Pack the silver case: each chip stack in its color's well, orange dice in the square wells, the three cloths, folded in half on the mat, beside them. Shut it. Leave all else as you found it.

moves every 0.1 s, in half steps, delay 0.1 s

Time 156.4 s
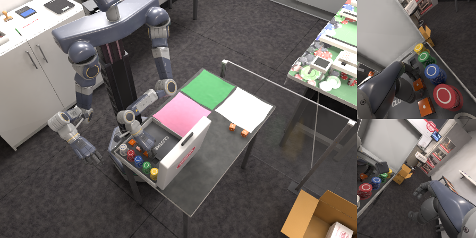C553 R399772397520597483573474437045t515516625i524577626m507577626r490540566l479539559e364783474 L452805425501600501420500561030t516476625i524432626m506431625r490458556l478458551e476766503

Li500495500m500496500r500503503l500502504
Lt499503500r500501506l500501503
Ll501501505
Lr500501503
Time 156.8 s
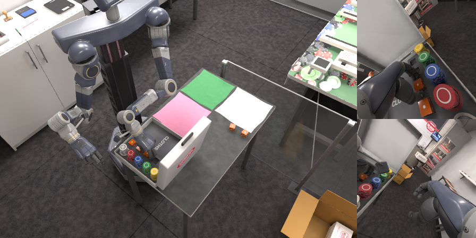C553 R399772397520597483573474437045t515516625i524577626m507577626r490540566l479539559e364783474 L452805425501600501420500561040t516481625i524426626m506426625r490460560l478460554e476766503

Lr500500502l501501504
Lr500499503l500500502
Lr500499503l500500502
hold
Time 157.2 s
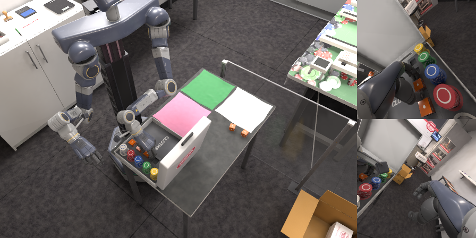C553 R399772397520597483573474437045t515516625i524577626m507577626r490540566l479539559e364783474 L452805425501600501420500561040t515481625i524426626m506426625r490460564l479461558e476766503

hold
L502478504
L506456508m500499500
L523442519500502500500
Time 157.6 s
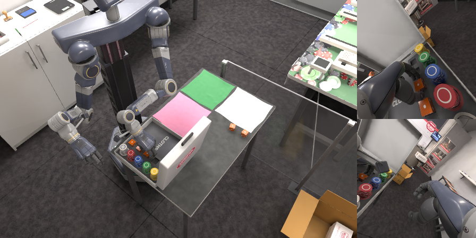C553 R399772397520597483573474437045t515516625i524577626m507577626r490540566l479539559e364783474 L452804425501600501420500561040t515481625i524426626m506426625r491460566l479461559e477766503

L543440532i500499500m500499500
L563458544500502500500
L577480553t500501500i500499500m500499500e553528547
L581494557500502500500e552532557
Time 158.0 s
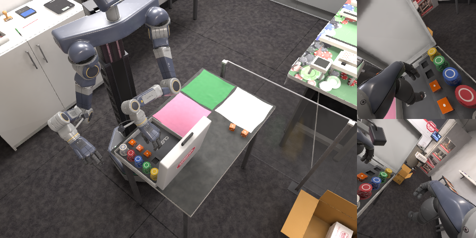C553 R399772397520597483573474437045t515516625i524577626m507577626r490540566l479539559e364783474 L461792431501600501421500562041t515481625i524425626m506425625r490460566l479461559e483768506

L581496557i500499500m500499500e544532563
L581498557500502500500t500501500m500499500e535530568
L580498555500502500500t500501500i500498500m500499500e527528569
L580498555500502500500m500499500e520526569
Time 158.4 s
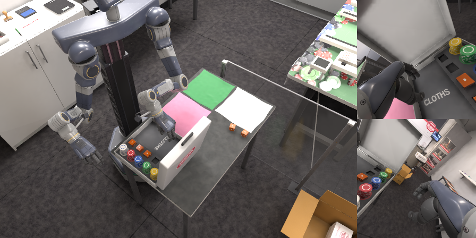C553 R399772397520597483573474437045t515516625i524577626m507577626r490540566l479539559e364783473 L479791443501600500422500563043t515482625i524424626m506424625r490460566l479461559e493775521

L580498555500502500500t500502500m500499500
L580498555500502500500
L582498555500502500500i500499500m500499500
L585500551500502500500
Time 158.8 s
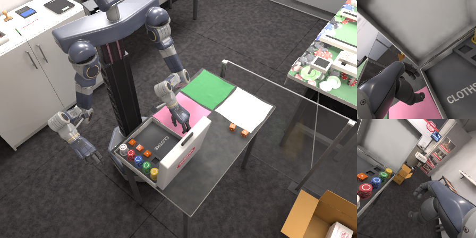C553 R399772397520597483573474437045t515516625i524577626m507577626r490540566l479539559e364783473 L497791455500600500423500564046t515484625i524423626m506423625r491460566l479461559e495781537

L587500543500502500500m500499500
L592502531e509502531
L595504519
L598504506
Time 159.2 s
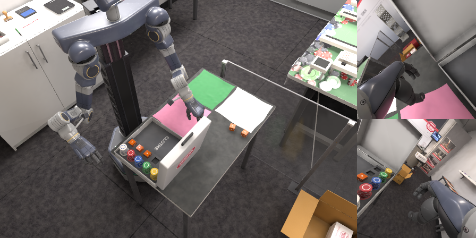C553 R399772397520597483573474437045t515516625i524577626m507577626r490540566l479539559e364783473 L516791465500600500424500566047t515484625i524422626m506422625r490460566l479461559e495784547

L597504495
L596506491500502500500
L596506491
L596506491
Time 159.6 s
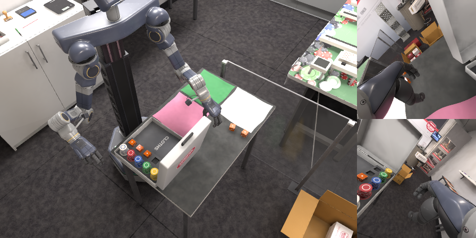C553 R399772397520597483573474437045t515516625i524577626m507577626r490540566l479539559e364783473 L538793464499600500425499566047t515484625i524422626m506422625r490460566l479461559e502780547

L596506489
L596506489
L596506489e545464488
L593506488
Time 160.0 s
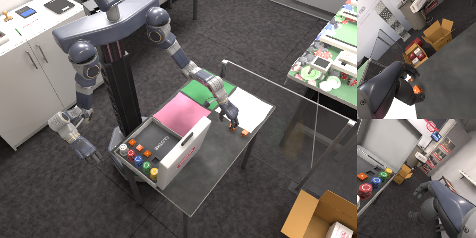C553 R399772397520597483573474437045t515516625i524577626m507577626r490540566l479539559e364783473 L560794462499600501425499566047t515484625i524422626m506422625r490460566l479461559e511774544

L592508491
L579516491
L562522493
L533526494
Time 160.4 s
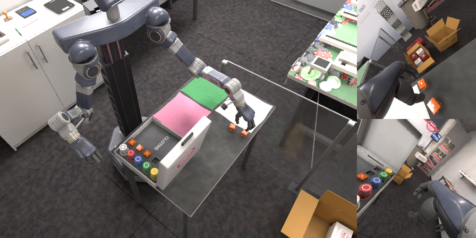C553 R399772397519597483573474437045t515516625i524577626m507577626r490540566l479539559e364783474 L580797460499600501425499566047t515484625i524422626m506422625r490460566l479461559e520766540

L510528497
L498518501
L496506502499500498500
hold
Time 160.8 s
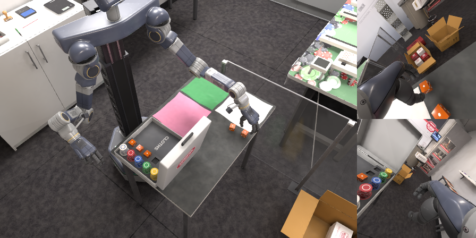C553 R399772397520597483573474437045t515516625i524577626m507577626r490540566l479539559e364783474 L585802459499600500425499566047t515484625i524422626m506422625r490460566l479461559e521765539

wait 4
L498498501
hold
hold
hold
L494510501i500501500m500501500
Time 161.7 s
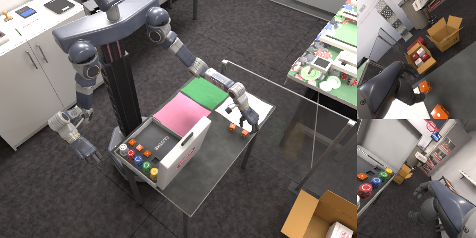C553 R399772397519597483573474437045t515516625i524577626m507577626r490540566l479539559e364783474 L585802459500600500425500566047t515484625i524422626m506422625r490460566l479461559e521765539

L490520498
L491524500
L494524501
L498522501
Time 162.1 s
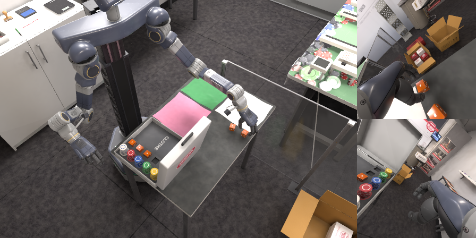C553 R399772397520597483573474437045t515516625i524577626m507577626r490540566l479539559e364783474 L584806458500600500425500566047t515484625i524423626m506423625r490460566l479461559e519766539

L498516501
L498508501
hold
L499498503
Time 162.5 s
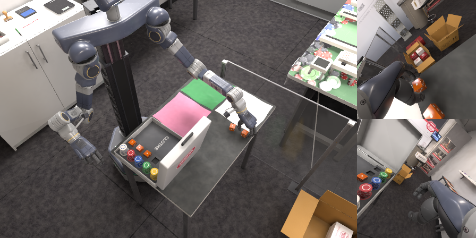C553 R399772397519597483573474437045t515516625i524577626m507577626r490540566l479539559e364783474 L583810458500600500425500566047t515484625i524423626m506423625r490460566l479461559e518767539

hold
Lt500495500i500505500m500504500
Lt500494500m500505500
Li500506500m500505500
Lt500495500i500506500m500505500
Lt500495500i500506500m500505500
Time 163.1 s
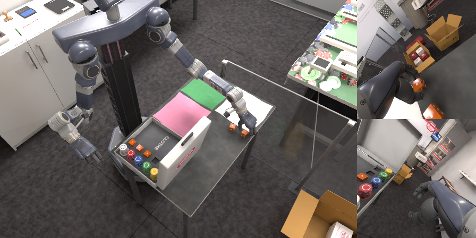C553 R399772397520597483573474437045t515516625i524577626m507577626r490540566l479539559e364783474 L583810458500600500425500566037t515479625i524428626m506427625r490460566l479461559e518767539

Lt500495500i500506500m500505500
Lt500494500i500506500m500505500
Lt500499500i500501500m500505500
Lt501494498i499503499m500502499
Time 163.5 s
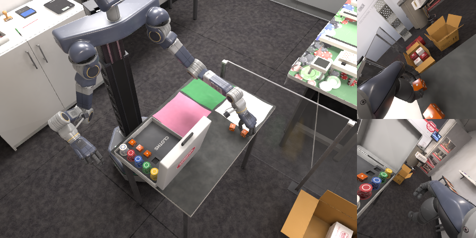C553 R399772397520597483573474437045t515516625i524577626m507577626r490540566l479539559e364783474 L583810458500600500425500566028t515475625i524434626m506432626r490460566l479461559e518767539

Lt501488497i499506498m500504498r500500497l500500498
Lt502482495i499508497m500505497
Lt501484496l501500497
Li499508498m499506498r499500497
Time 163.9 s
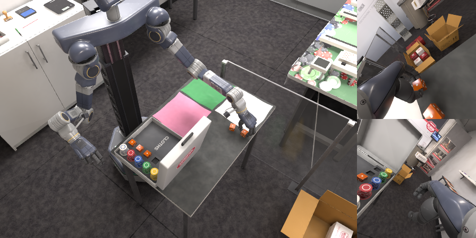C553 R399772397520597483573474437045t515516625i524577626m507577626r490540566l479539559e364783474 L583810458500600500425500566026t515474624i524434626m507433625r491460564l479461558e518767539

Ll501499498
Lr500500497l500500498
L498494501
L498476501m500507498r500499497l500500498
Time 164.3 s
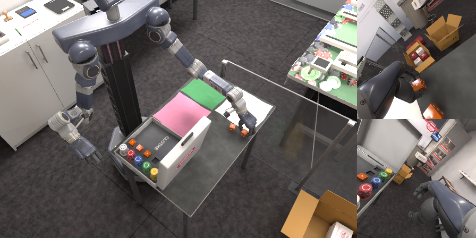C553 R399772397520597483573474437045t515516625i524577626m507577626r490540566l479539559e364783474 L583810458500600500425500566025t515474624i524434626m506433625r490460561l479460555e518767539

L496456502
L482436505r500499497l500499498
L459428508e504500512
L432448512
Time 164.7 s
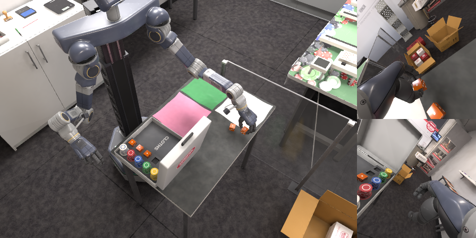C553 R399772397519597483573474437045t515516625i524577626m507577626r490540566l479539559e364783474 L582801458500600500425500566025t515474624i524434626m506433625r490459558l479460553e519767540

L411474514t502484496r499499499l500499499
L402490515
L400494515
L400494515
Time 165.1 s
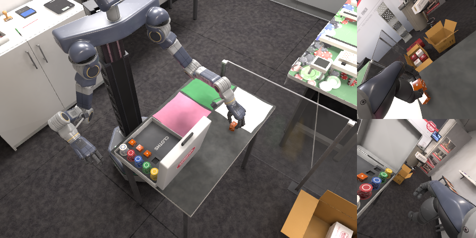C553 R399772397520597483573474437045t515516625i524577626m507577626r490540566l479539559e364783474 L564793461501600499425501566025t515474624i524434626m506433625r490458556l478459552e513773544

L399494514
L399496514
L398496516
L398494516e464518509
